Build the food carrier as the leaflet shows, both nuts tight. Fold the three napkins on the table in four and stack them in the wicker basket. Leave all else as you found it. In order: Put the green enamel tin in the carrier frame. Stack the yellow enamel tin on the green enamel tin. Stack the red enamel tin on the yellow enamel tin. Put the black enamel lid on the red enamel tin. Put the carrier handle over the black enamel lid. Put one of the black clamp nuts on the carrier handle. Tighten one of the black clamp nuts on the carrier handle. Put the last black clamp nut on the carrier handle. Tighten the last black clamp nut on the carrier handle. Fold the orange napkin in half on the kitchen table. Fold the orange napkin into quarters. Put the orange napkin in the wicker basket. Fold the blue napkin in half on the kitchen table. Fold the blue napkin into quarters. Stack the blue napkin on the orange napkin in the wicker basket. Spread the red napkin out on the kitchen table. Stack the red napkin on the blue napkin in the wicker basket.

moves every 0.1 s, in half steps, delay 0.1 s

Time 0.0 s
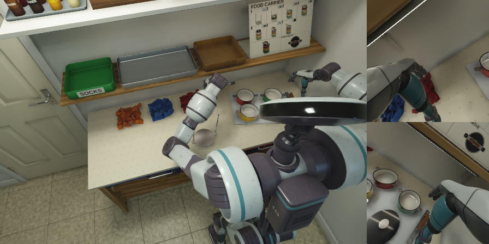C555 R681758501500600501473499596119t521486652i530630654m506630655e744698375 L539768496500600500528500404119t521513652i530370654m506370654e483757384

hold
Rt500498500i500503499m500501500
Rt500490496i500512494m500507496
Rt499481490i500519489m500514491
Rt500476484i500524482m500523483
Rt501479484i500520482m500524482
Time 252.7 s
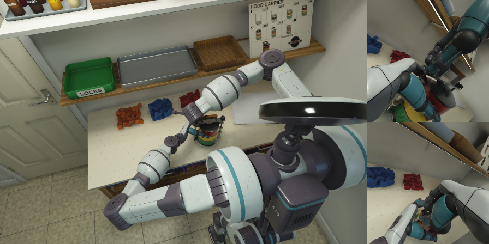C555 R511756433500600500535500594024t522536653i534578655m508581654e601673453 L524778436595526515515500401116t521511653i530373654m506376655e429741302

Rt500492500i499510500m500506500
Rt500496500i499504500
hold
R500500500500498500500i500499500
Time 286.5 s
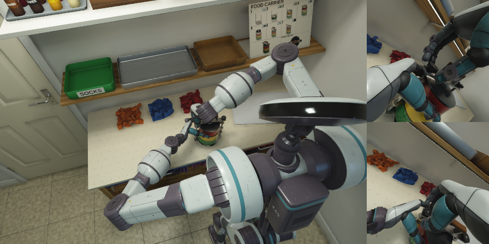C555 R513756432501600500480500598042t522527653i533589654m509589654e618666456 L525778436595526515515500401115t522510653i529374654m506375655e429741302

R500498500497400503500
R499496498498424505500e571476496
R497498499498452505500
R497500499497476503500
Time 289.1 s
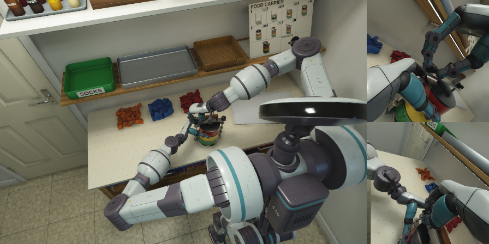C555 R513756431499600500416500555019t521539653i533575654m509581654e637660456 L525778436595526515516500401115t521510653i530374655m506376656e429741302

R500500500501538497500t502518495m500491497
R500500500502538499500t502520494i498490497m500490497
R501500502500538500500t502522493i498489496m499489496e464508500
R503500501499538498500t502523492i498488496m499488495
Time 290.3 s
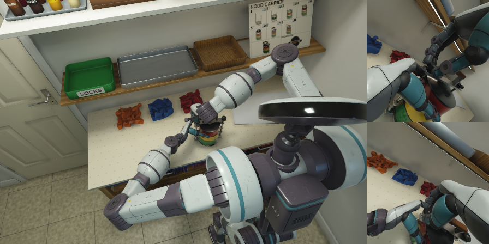C555 R512756432499600500486500599018t522540653i534575654m509581654e615668456 L525778436596526515515500401115t521510653i530374655m506376656e429741302

R504500499501538497500e462512495
R504500499499538498500
R504500499499538498500 Lt498473504i499509502m501512500
R504500499499538498500
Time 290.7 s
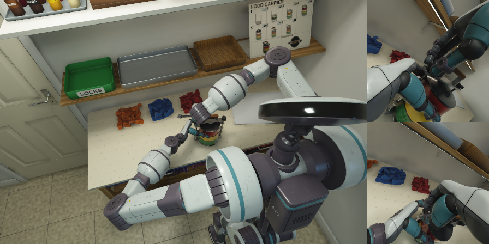C555 R512756432499600500515500599018t523540653i534575654m509581654e608671455 L525778436595526515515500401115t522510653i530374655m506376656e429741302

R504500499499536498500e470514494
R503500497499522498500
R503500497
hold
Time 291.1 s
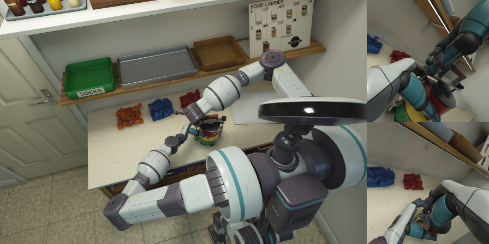C555 R512756432499600500535500594018t523540653i534575654m509581654e603674454 L525778436595526515516500401115t521511653i530374655m507377655e429741302

R506500498499500498500
R504500499t500516495i498491497m500492497
Rt500505499i499497499m500498499
Rt500499500i500501500m500501500
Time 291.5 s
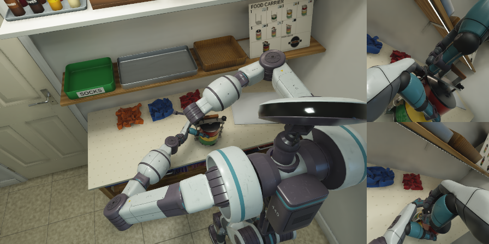C555 R512756432500600500535500594018t523540653i534575654m509581654e602674453 L525778436595526516516500401115t521511653i530374655m507377655e429741302

hold
Rt500499500i500501500m500501500
hold
Rt499497500i500502500m500503500
Rt499492499i500509499m500507500
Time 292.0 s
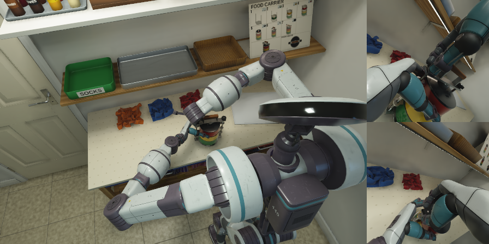C555 R513756432500600500535500594023t523537653i535578655m509582654e602674453 L525778436595526515516500401115t521510653i530374655m507377655e429741302

Rt498489500i500513499m500508500
Rt499492500i499511499
Ri499504500m500502500 Lt500473504m499511500
Rm500499500
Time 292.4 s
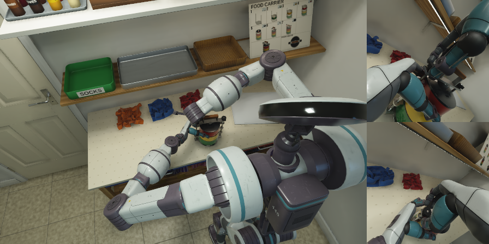C555 R513756432500600500535500594042t522528653i535590654m509590654e603674453 L525778436595526515516500401115t521510653i530374655m507377655e429741302

R500500500500496500500m500498500
R500500500500482500500
R503500501500464500500
R503500501500434500500t500501500e557466509
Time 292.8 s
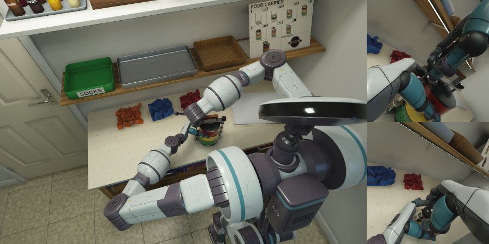C555 R513756432500600500532500595043t522527653i534589654m509589654e604674454 L525778436595526515516500401115t521511653i529374655m506377655e429741302

R501500502498408501500e582456511
R501498502499398503500e601458510
R502500499497396503500
R502500499497394503500e611474502
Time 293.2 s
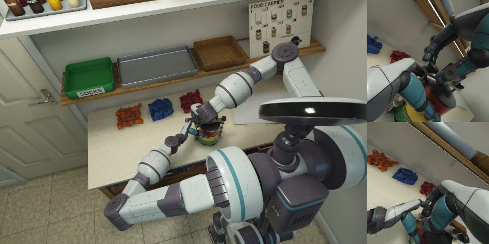C555 R513756432501600500471500596042t522527653i534589654m509589654e618666456 L525778436595526515516500401115t521511653i529374655m506377655e429741302

R500498500497400503500
R497496499498424505500e568476495
R497498499498452505500
R497498499497478503500
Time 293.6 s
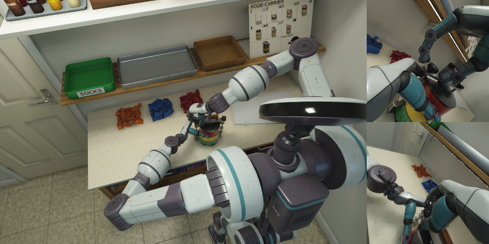C555 R513756432502600501420501560042t522527653i534589654m509589654e635660456 L525778436595526515516500401115t521511653i529374655m506377655e429741302

hold
hold
R500500500500500500500t500501500m500499500
Rt500504500i500497500m500496500
